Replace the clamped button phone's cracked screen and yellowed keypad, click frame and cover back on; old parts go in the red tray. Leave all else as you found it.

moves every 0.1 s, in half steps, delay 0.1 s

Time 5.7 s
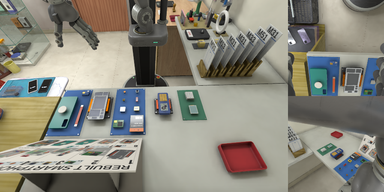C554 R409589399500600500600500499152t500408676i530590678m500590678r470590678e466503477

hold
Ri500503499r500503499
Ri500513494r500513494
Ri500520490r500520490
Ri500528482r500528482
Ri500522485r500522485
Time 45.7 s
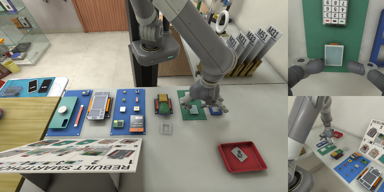C554 R555638332502600500600498501038t500468658i530625657m500529660r470625657e486519385

R497516503501500498500
R497520503
R497520501
R499516502
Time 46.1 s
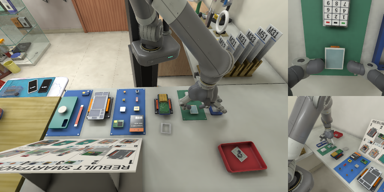C554 R554641332503600500600497501038t500468658i530625657m500529660r470625657e486520384

R500512500
R500506500
R500502500
hold
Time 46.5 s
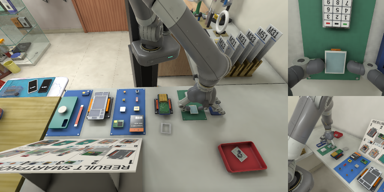C554 R554644332503600500600497501038t500468658i530625657m500529660r470625657e486521382

Rt500506500m500495500
hold
Rm500495500
Rt500503500m500495500
Rt500499499i500499501m500498499r500499501
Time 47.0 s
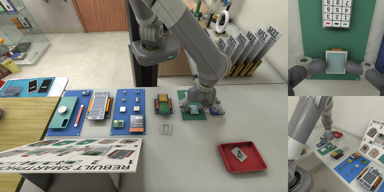C554 R554644332503600500600497501029t500473659i530625657m500525661r470625657e486521382

Ri500497503r500497503
Ri500496504m500498498r500496504
R500498500t500501499m500497499
R500496500i500497502r500497502
R500494500
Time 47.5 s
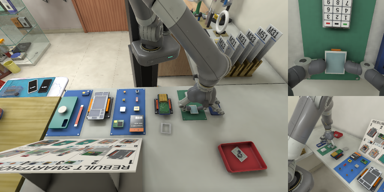C554 R554644332503600500600497501029t500471658i530622660m500524660r470622660e486521382

R500492500i500498502r500498502
R500488500i500496503r500496503
R500486500
R500486500i500498501r500498501
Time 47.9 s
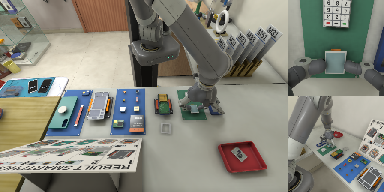C554 R554642332503600500600497501029t500471658i530619662m500524660r470619662e486520383

R500488500i500499501r500499501
hold
hold
hold
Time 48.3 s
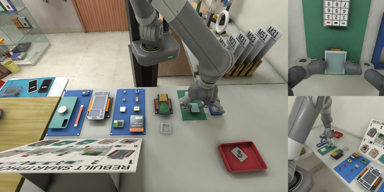C554 R554640333503600500600497501029t500471658i530616664m500524660r470616664e486519385

R500486500
R494470500i500501499r500501499
R471456501
R444452501
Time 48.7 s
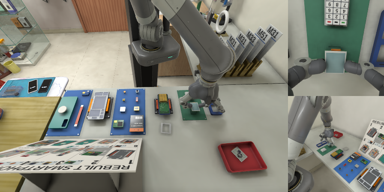C554 R554636332503600500600497501029t500471658i530615665m500524660r470615665e486518387

R416466501501500498500i500499500r500499500e458480552
R398488502e450486549
R392502502e455490547
R398508502e462494541
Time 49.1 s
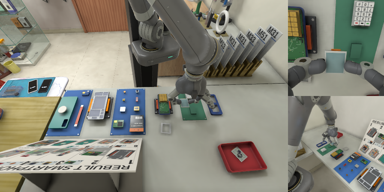C554 R537629333504600500600496501029t500471658i530615665m500524660r470615664e477513399

R418518501e470500522
R441530502
R470532501
R493526501
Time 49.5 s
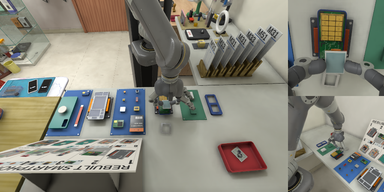C554 R518633333505600500600495502029t500471658i530615664m500524660r470615664e470513404

R502514501
hold
hold
hold
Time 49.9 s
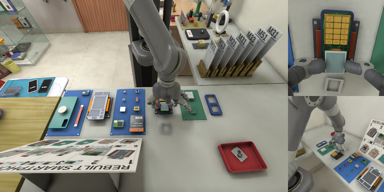C554 R517637333504600500600496501029t500471658i530615664m500524660r470615664e469514402

R500506500
R499510497
R501512498
R500510500
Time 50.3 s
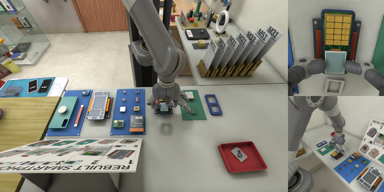C554 R517638333504600500600496501029t500471658i530615664m500524660r470615664e469514402

R500506500
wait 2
R500500500t500501500m500499500
Rt500499500m500499500
R500498500t500498500m500502500
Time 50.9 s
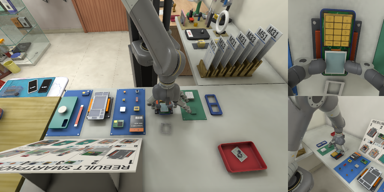C554 R517639333504600500600496501029t500471658i530615664m500524660r470615664e469515401

Rt500497500m500503500
Rt500497500m500505500
Rt500498500i500505496m500504500r500505496
Ri500507495r500507495
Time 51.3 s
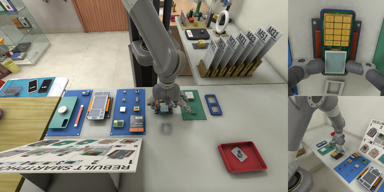C554 R517639333504600500600496501035t500469658i530615664m500527660r470615664e469514401

Ri500507495r500507495
R500490500i500506496r500506496
R499478502t500501500
R500466517
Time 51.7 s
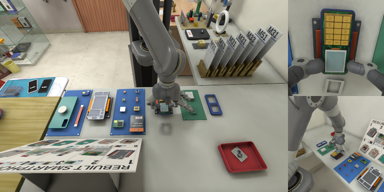C554 R517638333504600500600496501038t500468658i530623658m500529660r470623658e469514402

R501460535499500502500i500501499r500501499
R501474552500500504500
R501494561e521476549
R500504548e511486537
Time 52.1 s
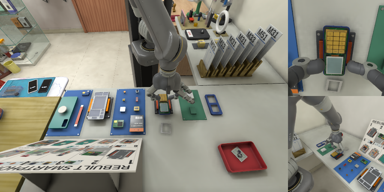C554 R517631342502600499600498502037t500469658i530625657m500529660r470625657e474508412

R499504530e507492520
Re501498507
hold
R500500500
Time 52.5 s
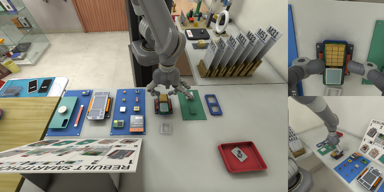C554 R517632347502600500600498501037t500469658i530625657m500529660r470625657e476506418

hold
R499502502
R500510500
R500516500
R500520500
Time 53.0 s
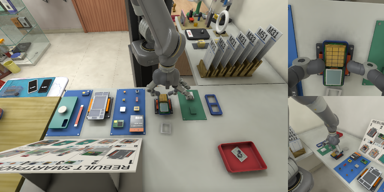C554 R517633348502600500600498501037t500469658i530625657m500529660r470625657e475506417

R500520500
R500518500
R500512500
R502506501
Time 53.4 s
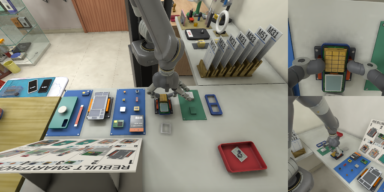C554 R517637348502600500600498501037t500469658i530625657m500529660r470625657e474508414

hold
hold
Rt500504501m500495500
hold
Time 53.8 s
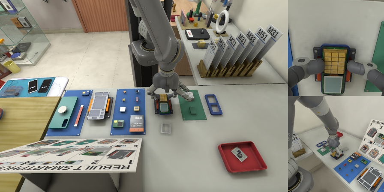C554 R517638348502600500600498501037t500469658i530625657m500529660r470625657e474508413

Rt500504500m500495500
Rt500499500m500495500
R500500500m500495500
Rm500495500
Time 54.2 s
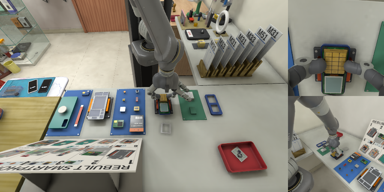C554 R517638348502600500600498501028t500471659i530625657m500523660r470625657e474508413

Rt500502499i500498502m500499499r500498502
Rt500502499i500495504r500495504
hold
Rt500501499i500496503m500498499r500496503
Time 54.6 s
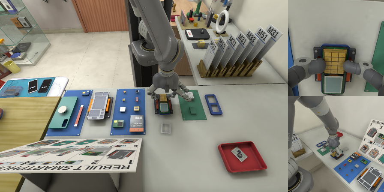C554 R517638348502600500600498501028t500471658i530622660m500522660r470622659e474508413

R500498500t500502499i500496503m500497499r500496503
R500494500i500496503r500496503
R500492500
R500490500
R500488500
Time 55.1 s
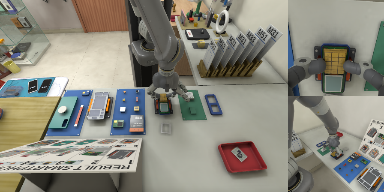C554 R517637348502600500600498501028t500471658i530617663m500523660r470617663e474507414

R500486500
R500486500
R500490500
hold
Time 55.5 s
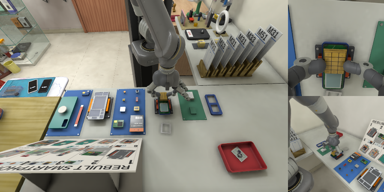C554 R517634348502600500600498502028t500471658i530616664m500523660r470616664e475506416

hold
hold
R500490500
R503480497
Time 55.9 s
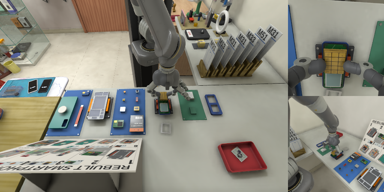C554 R517634348502600500600498501028t500471658i530616664m500523660r470616664e475506417

R517474483
R535474467
R552484450502498501500e480526436
R562494441e469542410
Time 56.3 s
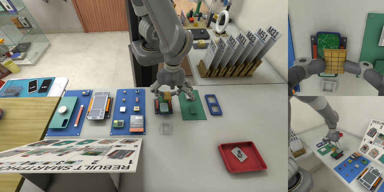C554 R523628342502600500600498502028t500471658i530616664m500523660r470616664e477506415

R567500436500498500500e492542408
R572502434498496499500e515536413
R577502432498494499500e529538417
R577502427498494499500e536542420
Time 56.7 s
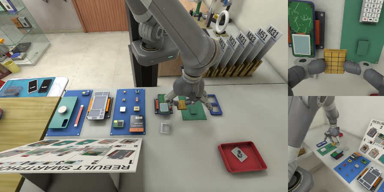C554 R538628328502600501600498504028t500471658i530616664m500523660r470616664e475515395

R577502427498494499500e541544424
R578502428
R578502428499496497500
R577502427499494497500
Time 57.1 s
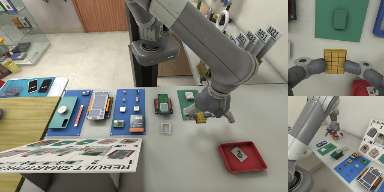C554 R556629312502600501600498508028t500471658i530616664m500523660r470616664e485526377

R575502427496494499500
R578502428496494499500
R578502428
R575502427498496499500e577566458
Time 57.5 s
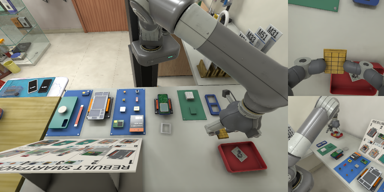C554 R573629296502600502599497512028t500471658i530616664m500523660r470616664e500537364

R567500434
R557502445499498497500
R542500461
R526498474496498499500
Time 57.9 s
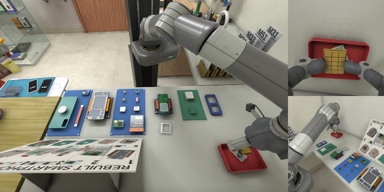C554 R587630283503600502599497514028t500471658i530616664m500523660r470616664e519552356

R512498486
hold
hold
hold
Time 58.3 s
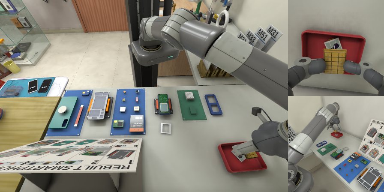C554 R590630280503600501599497515028t500471658i530616664m500523660r470616664e524556355

R500500500
R500510500
R500522500
R499536497
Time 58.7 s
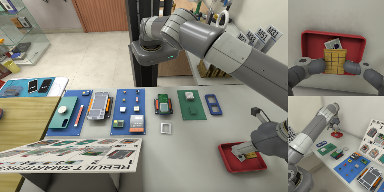C554 R590632280503600501599497515028t500471658i530616664m500523660r470616664e524556355

R499546497500502500500
R499544497
R498532499
R499524502
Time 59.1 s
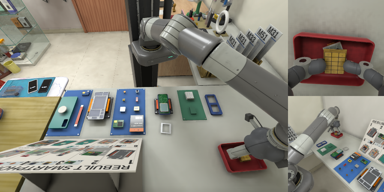C554 R589641279503600501599497514028t500471658i530616664m500523660r470616664e523559353

R500516500
R500508500
R500502500
hold
